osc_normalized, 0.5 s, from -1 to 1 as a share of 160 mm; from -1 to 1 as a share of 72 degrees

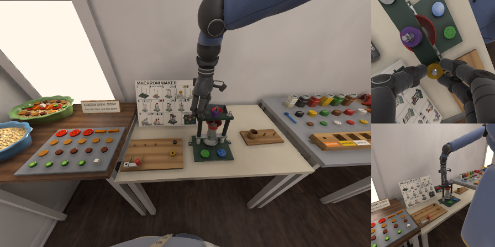R 615 0 236, 1 1 -100, -92 39 0, 18, tips 0 -21 176, 15 20 177, -15 19 178. Head 8 42. Camera 139 8 588, 74 10 -67, 14 -99 0

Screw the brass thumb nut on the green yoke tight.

[-0.010, -0.009, -0.002, 0.002, 0.008, -0.716, 0.96, 0.000, 0.000, 0.000, 0.000, 0.000, 0.000, 0.000, 0.000, 0.000, 0.000, 0.000]
